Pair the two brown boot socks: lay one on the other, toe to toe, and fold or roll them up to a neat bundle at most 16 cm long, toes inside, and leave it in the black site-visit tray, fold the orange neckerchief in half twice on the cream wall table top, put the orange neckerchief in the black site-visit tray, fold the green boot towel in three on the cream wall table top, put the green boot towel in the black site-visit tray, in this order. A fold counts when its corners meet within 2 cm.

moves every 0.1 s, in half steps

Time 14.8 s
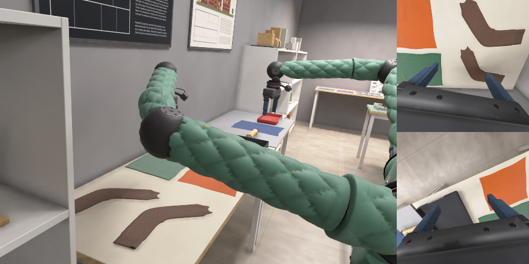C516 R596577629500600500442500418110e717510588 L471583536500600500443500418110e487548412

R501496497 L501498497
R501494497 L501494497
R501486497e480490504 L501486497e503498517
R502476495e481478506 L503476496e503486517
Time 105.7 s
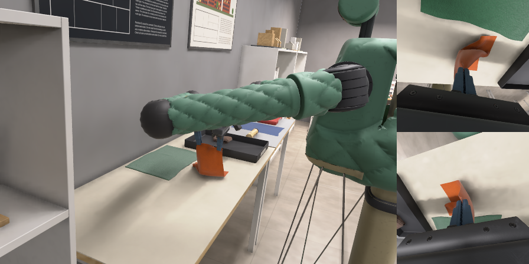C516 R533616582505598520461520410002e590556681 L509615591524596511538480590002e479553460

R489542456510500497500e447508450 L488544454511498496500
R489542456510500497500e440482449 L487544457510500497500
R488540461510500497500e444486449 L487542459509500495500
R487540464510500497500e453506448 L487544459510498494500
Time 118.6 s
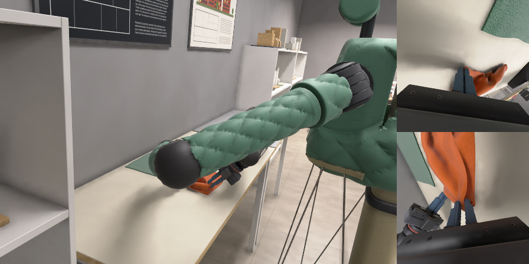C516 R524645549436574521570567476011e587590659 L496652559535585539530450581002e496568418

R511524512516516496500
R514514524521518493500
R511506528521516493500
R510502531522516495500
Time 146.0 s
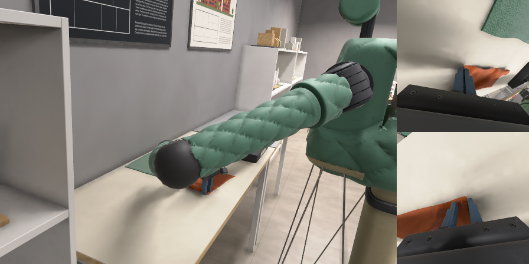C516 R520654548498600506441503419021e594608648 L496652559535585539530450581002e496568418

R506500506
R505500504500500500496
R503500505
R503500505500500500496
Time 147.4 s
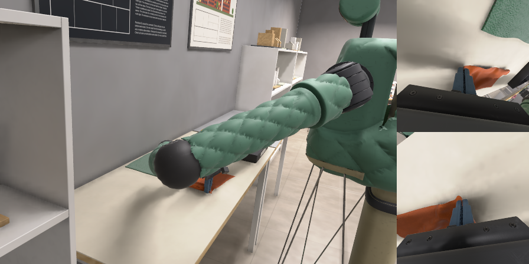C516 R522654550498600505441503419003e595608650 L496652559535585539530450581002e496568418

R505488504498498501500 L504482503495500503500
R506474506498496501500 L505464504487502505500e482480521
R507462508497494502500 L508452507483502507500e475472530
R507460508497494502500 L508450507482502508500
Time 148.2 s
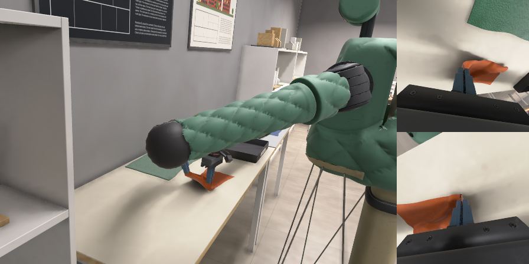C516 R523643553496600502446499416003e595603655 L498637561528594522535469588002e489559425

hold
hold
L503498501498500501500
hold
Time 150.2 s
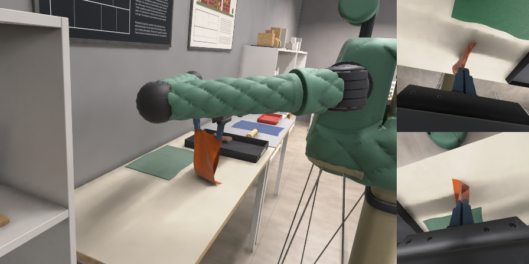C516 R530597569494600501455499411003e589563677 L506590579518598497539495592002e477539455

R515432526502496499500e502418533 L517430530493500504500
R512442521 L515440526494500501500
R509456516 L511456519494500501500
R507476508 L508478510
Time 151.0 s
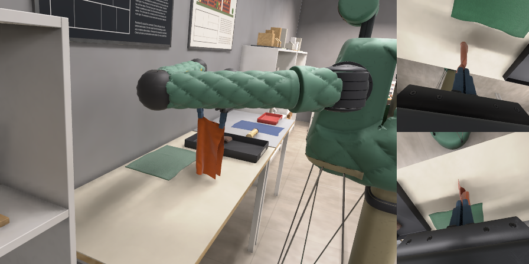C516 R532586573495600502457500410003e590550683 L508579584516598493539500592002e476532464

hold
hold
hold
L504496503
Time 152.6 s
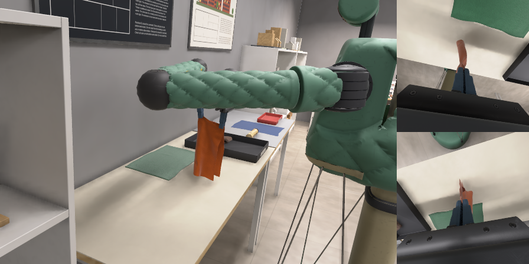C516 R532587573495600502457500410003e590550683 L508579584516598493539500592002e476532465

R488532466 L487532459
R481544449500498500500 L477546442501500502500
R477548442 L475550434
R476550436 L472554429
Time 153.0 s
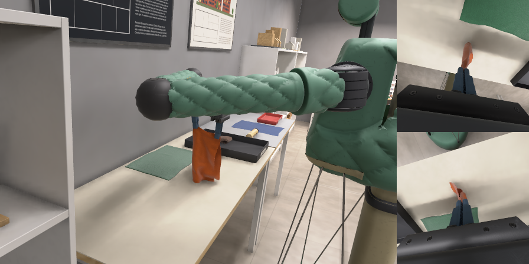C516 R527597562495600502457500410003e583556675 L503590571516599494539500592002e477536452

R475546438 L474548432e515516437
R477548437 L474550432e517514440
R477548437 L474550432
R475546438e464526444 L474548432
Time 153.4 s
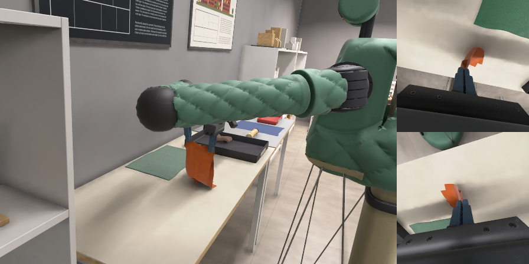C516 R520608548495600502457500410003e574563663 L496602556516599493540500592002e481539436

R474546437e465524442 L473550430
R474544437e467526441 L471548431
R478544439 L475548434
R482538451 L480538447
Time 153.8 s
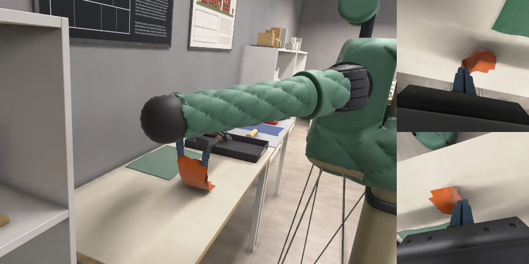C516 R514618534495600502457500410003e567568650 L489613541516599493539500592002e487542422

R488526466 L486526462
R495512482 L494512481
hold
hold
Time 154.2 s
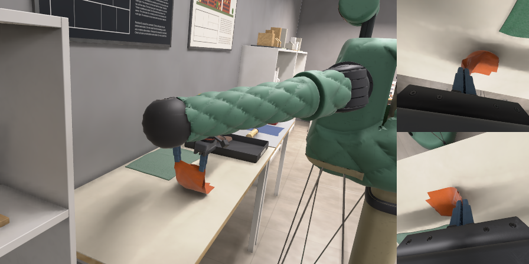C516 R513621531495600502457500410003e565570646 L488616538516599493539500592002e489542417

hold
hold
hold
R502496499
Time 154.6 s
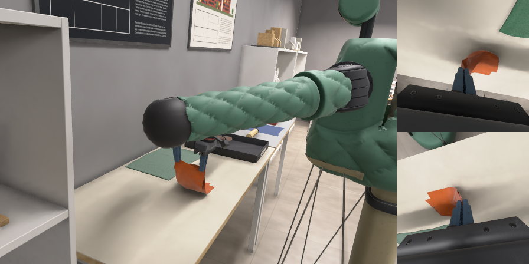C516 R513621531495600502457500410003e565570646 L488616537516599493539500592002e489542417

R502496499 L501496502
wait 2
L503498501
hold
R501498502
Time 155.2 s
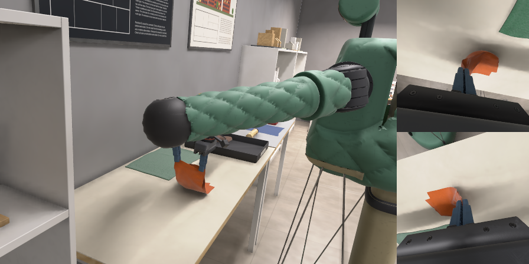C516 R513621531495600502457500410003e564570646 L487616538516599493539500592002e489542417

R499498503 L500496504 B498499500
R497496506 L496496509498502501500 B496499501
R495496512500502500500 L494496515 B495500503
R491496517 L491496517 B493500504
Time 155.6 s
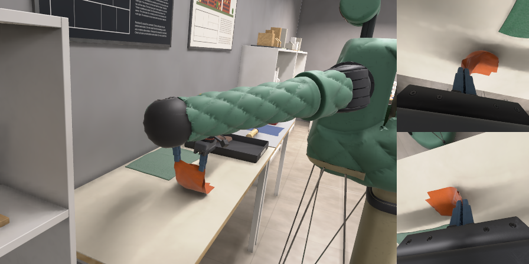C516 R513621531495600502457500410003e566570645 L487616538515599493540501592002e490543418

R486498517500502500500 L486496517500502500500 B491500504
R486496519 L485496522 B489499505
R483496523500502500500 L484496525501502502500 B488499506
R481496527 L482496529501504502500 B487499507
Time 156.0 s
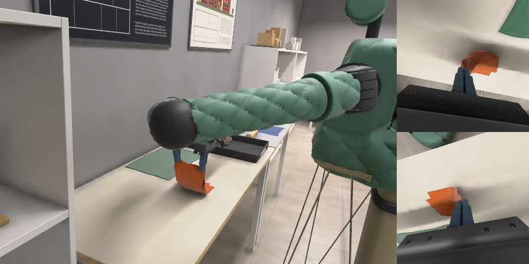C516 R513621531495600502457500410003e569570644 L487616538515599493540500592002e493543418

R477496529500504500500e503492510 L478496531e485502538 B485499507
R477496529e503490510 L479498532500502500500e482502542 B485499507
R475496530500504500500e503494510 L477498533500504500500 B484500508
R476498532e505498509 L477498533 B484500508
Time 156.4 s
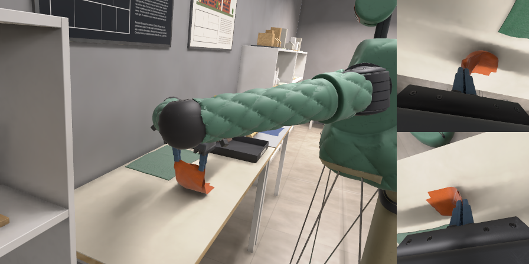C516 R512621531496600502457500410003e573568642 L487616538516599493540500592002e498543419

R475498530501504502500e505498509 L477496533500502500500 B484499508
R475496530e503494510 L476494534499504503500 B484499508
R476498532500502500500 L477496536 B483499508
R478496531500502500500 L479496532500502500500 B484499508
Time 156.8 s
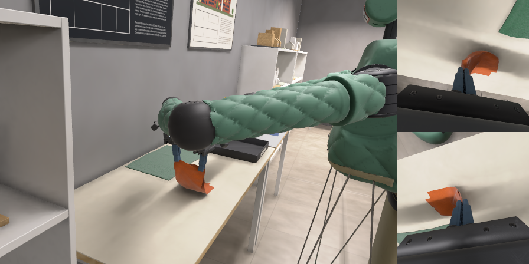C516 R512621531495600502457500410003e577566640 L487616538515599493540501592002e504543420

R479496528498504501500 L480496530500502500500 B486499507
R480498525 L479498528501504502500 B487499506
R480500525500502500500 L482498529 B487499506
R484496520 L485496522 B489499506
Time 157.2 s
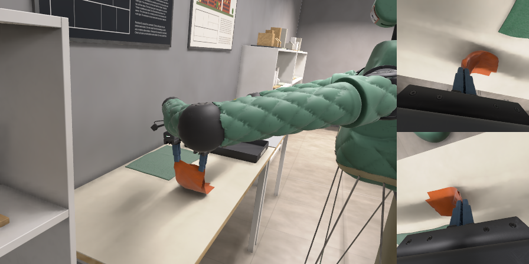C516 R512621531495600502457499410003e581566638 L487616538515599493540500592002e509544420

R489494517501502502500 L489496517500502500500 B491500505
R490496515 L489498517 B492500504
R491498512500502500500 L492498514 B493500503
R496496509 L496496509 B496500502
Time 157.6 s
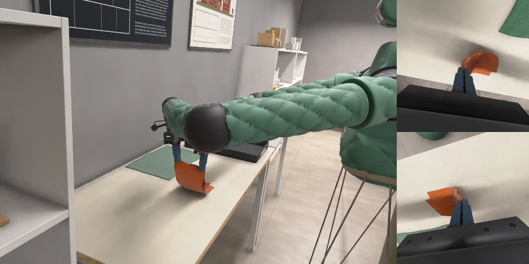C516 R512621531495600502457500410003e583565636 L487616538516599493540500592002e513544421

R500496504 B498500501
hold
R503498501
L503496501
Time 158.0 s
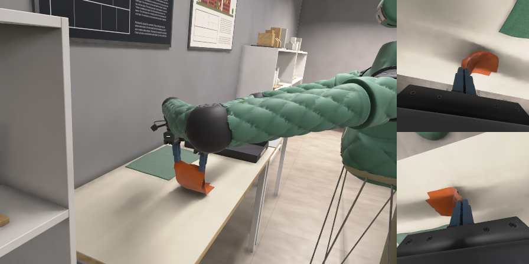C516 R512621531495600502457500410003e584565636 L487616538516599493540500592002e513544420

hold
hold
hold
R504480511500490500500 L504484507500490500500
R505460522500480500500 L505468513500480500500
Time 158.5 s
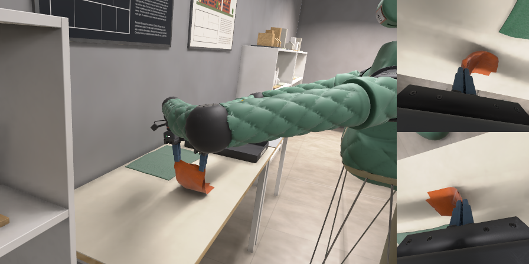C516 R513620532495600502460500408003e584564637 L487615538516599494537500593002e513544421

R508440535500470500500 L504454519498470501500
R507430542500460500500 L503446521498462501500
R499428548500452500500 L500442521500454500500
R491434549500450500500e510454534 L497444515500448500500
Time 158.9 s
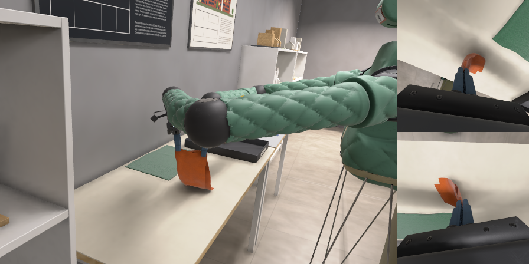C516 R513606540495600500487500401003e586555645 L487604542516599498510500599002e512541422

R484442550500448500500e506452527 L491448509500446500500
R481452547500448500500 L490452506500448500500
R477456549500446500500 L488458502500448500500
R473460547500446500500 L488460502500448500500
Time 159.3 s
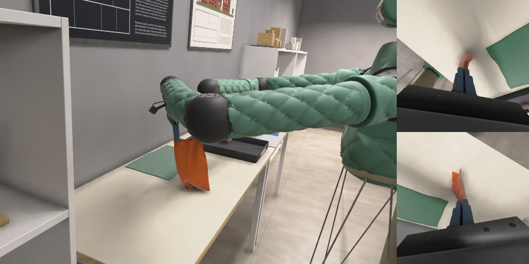C516 R509596551495600498527500404003e589546652 L485595544516599504470500595002e512538420

R470464544502448499500 L488462502500446500500
R469468543502448499500 L489466501500446500500e497488504
R464470538500448500500 L492472502500448500500
R460472539498446501500 L492474502500446500500
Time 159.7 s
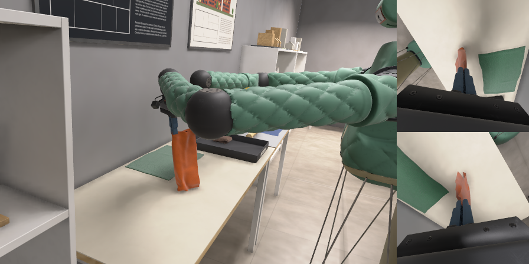C516 R501589560496600497562500422003e590540654 L482588544513599510435501576002e513535417

R459476534500446500500 L492478502500448500500
R457478533501448502500e485480485 L492476502500448500500
R464482527501456502500 L494480501500456500500
R476484523501466502500 L497484502500466500500
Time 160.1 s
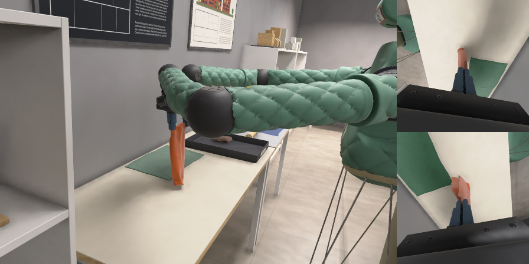C516 R492585567498600495586500450003e588536653 L479584544509599515412501547002e513534415

R489490513498482501500 L501490502501482502500
R498494505 L503494501
R503496501500500500500 L503496501500500500500
hold
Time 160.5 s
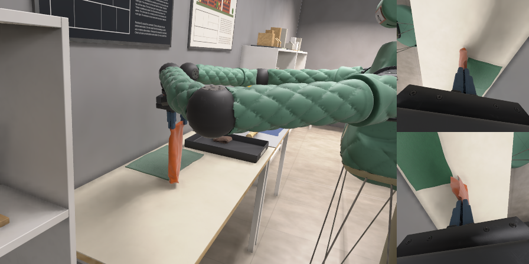C516 R490584568498600495590499457003e588535653 L479583544507599516408500540002e513533415

R503498501
hold
hold
hold
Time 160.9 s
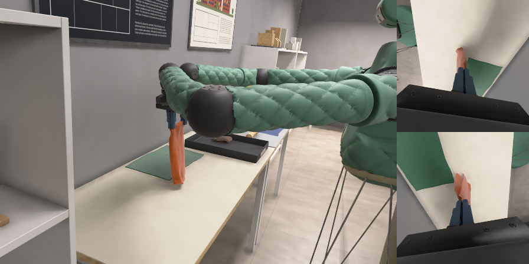C516 R490584568498600495590499457003e588535653 L479583544507599516408501540002e513533415

hold
hold
hold
hold
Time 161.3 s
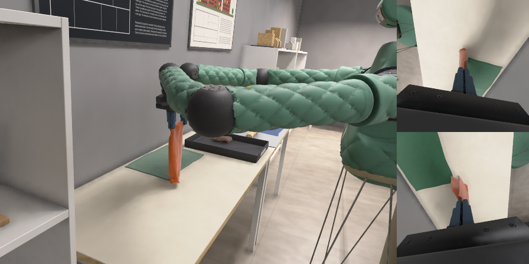C516 R490584568498600495590499457003e588535653 L479583544507599516408501540002e513533415

hold
hold
hold
hold
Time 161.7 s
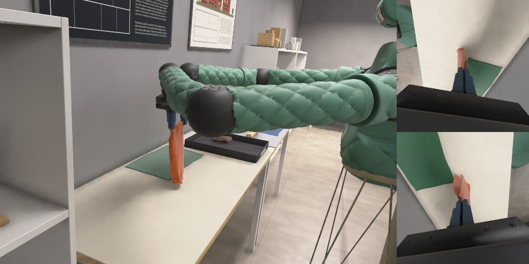C516 R490584568498600495590499457003e588535653 L479583544507599516408501540002e513533415

hold
hold
hold
hold
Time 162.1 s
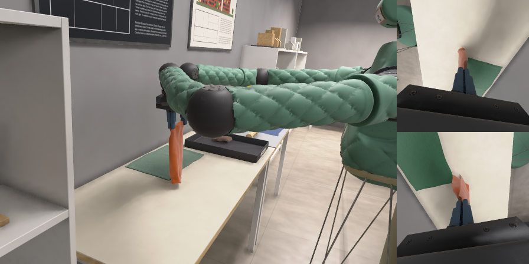C516 R490584568498600495590499457003e588535653 L479583544507599516408501540002e513533415

hold
hold
hold
hold
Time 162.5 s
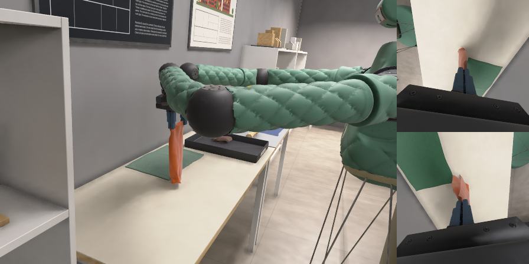C516 R490584568498600495590499457003e588535653 L479583544507599516408501540002e513533415

hold
hold
hold
hold
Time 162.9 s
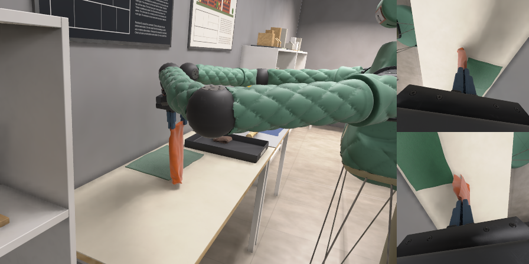C516 R490584568498600495590499457003e588535653 L479583544507599516408501540002e513533415

R518512495 L518512495
R533528486501500502500 L533530489
R548544480 L547544481
R555550476501500502500 L556550478
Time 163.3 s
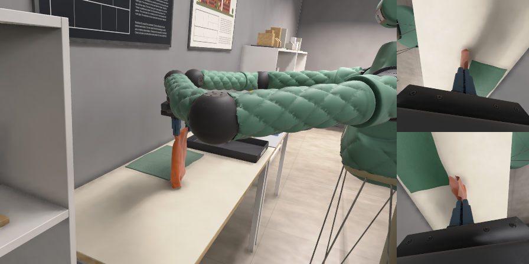C516 R497592565497600496590500457003e590539655 L486591541507599516408500540002e515536411

R562556472502500503500 L563554474501498502500
R565552473504500507500e513532507 L566552475
R566550475504500507500e514528508 L568552474502500503500
R565546473502500508500 L566548475502500503500
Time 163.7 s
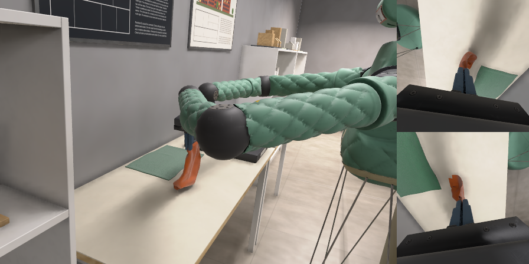C516 R510603559493600498590506457003e594545658 L500602535505598517408498539002e519541403

R565550473503500510500 L565548473502500503500
R565548473503500510500 L565548473502500503500e517518472
R563546477504500507500 L562546475503500505500
R562546475505500509500 L563544477503500505500
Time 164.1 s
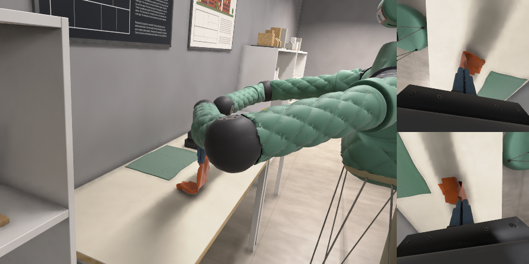C516 R524614553486599501589513457003e597552659 L513613529501598519408494539002e523545395

R562548475505500513500 L562548475503500505500
R557546475506500515500 L558546477503498505500
R553548480508500518500e502526492 L553546480502498508500
R547548481510500522500e501528490 L547548481503500510500
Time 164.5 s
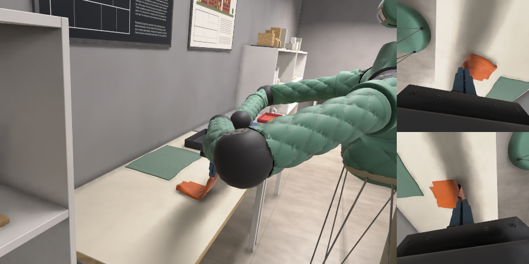C516 R535625548473596507587527458003e599558659 L524624524496598521408488538002e528550389

R545548482512500525500e501536486 L545550482504500511500
R543548483513500527500e500540484 L543548483506498510500
R540544485511500528500e500540479 L541546484506498510500
R540544485510500526500e500540479 L540544485504498511500
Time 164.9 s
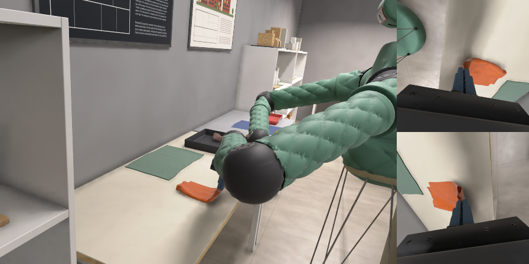C516 R543636544455588515579547461003e600566656 L533635520488596525409480537002e533555384

R538542486512502525500 L540542485503500510500
R538540486511502524500 L540540485503500510500
R536538487511500524500 L538538486505498509500
R536534487510500522500 L536536487505498509500e528542484
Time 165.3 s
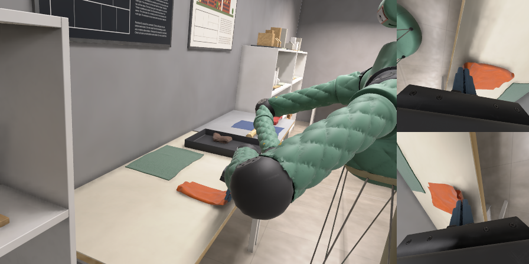C516 R551645541440577522569564465003e599575650 L541644516482594527411472535002e537561381

R535530485508500523500 L535534485502500508500e531544485
R533530486507500521500 L533530486502500508500e532544484
R530526488508500518500 L531526490504500507500e532540484
R525522491508502514500 L525524491503500505500e530538488
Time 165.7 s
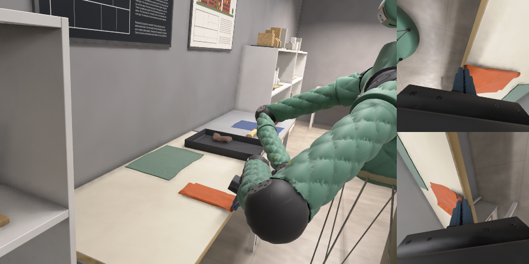C516 R558651537430566527559575469003e599583644 L547651513477593530412467535002e544571376

R514512497505502509500 L515512494e519524494
hold
hold
R503498501
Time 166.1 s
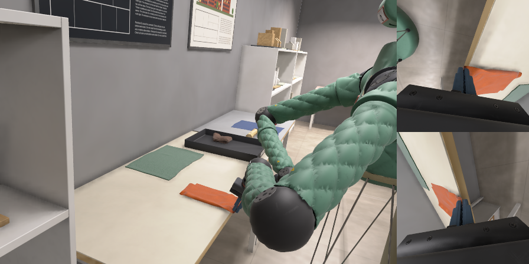C516 R558653537429564528557577470003e599585642 L548652513477593530412467535002e547574375

L503498501
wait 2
R502498499 L503498498
hold
L503498501
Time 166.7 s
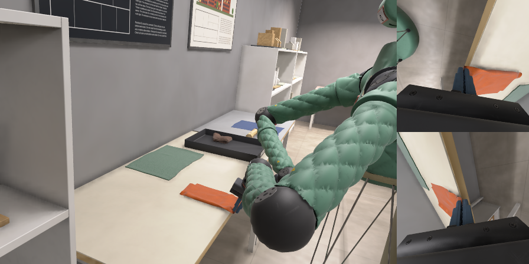C516 R558653537429564528557577470003e598585642 L548652513477593530412467535002e547573375

hold
hold
R503496501500500500529
hold
R503498501
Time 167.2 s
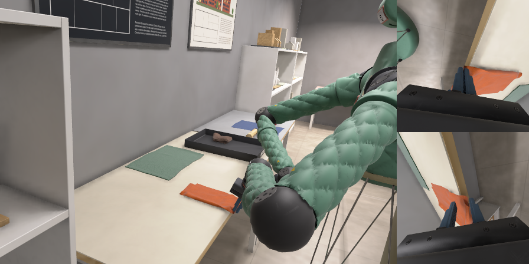C516 R558653537429564528557577470032e598585642 L548652513477593530412467535002e547573375

hold
R511492499
R523480496497498499500
R532460496493498492500e503486514
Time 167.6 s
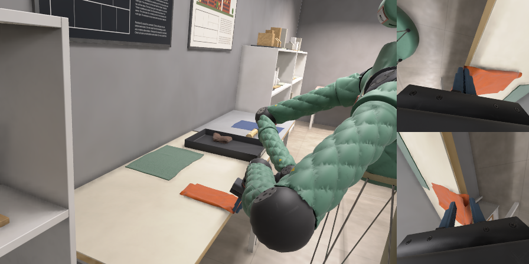C516 R561650536429565527558575469032e599585643 L548652513477593530412467535002e547573375

R534440499489498481500e505472529
R519430510483498470500e516456553
R492428527476496461500e531440576
R464442538473496460500e539436582
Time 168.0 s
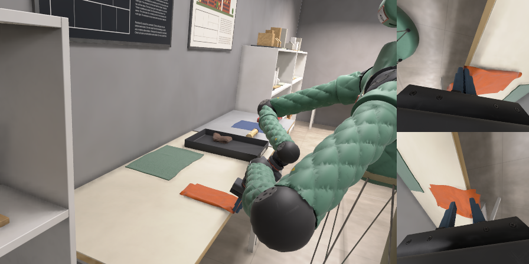C516 R563636539446583515574555462032e602576653 L548652513477593530412467535002e547573375

R438466546474496466500e538440573
R423490547478496473500e533454555
R416504547480496477500e525462541
R418510546482496480500
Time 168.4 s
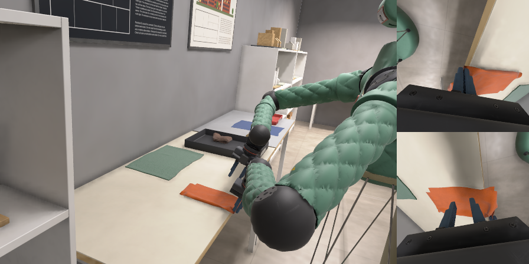C516 R546635549464593499584532457032e609566665 L548652513477593530412467535002e547573375

R416510547483496482500
R418512546483496482500
R418512546483498482500
R421510547483498482500
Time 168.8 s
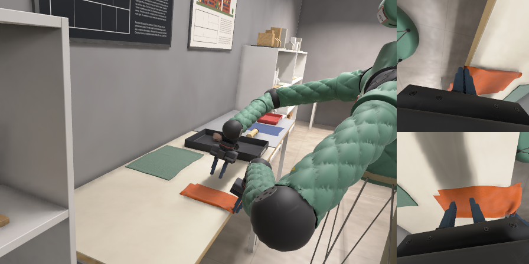C516 R528638559478597486589514456032e612563668 L548652513477593530412467535002e547573375

R424510545484496484500
R434508537488498486500e482500485
R448506529489498488500e479500482
R467502518493498492500
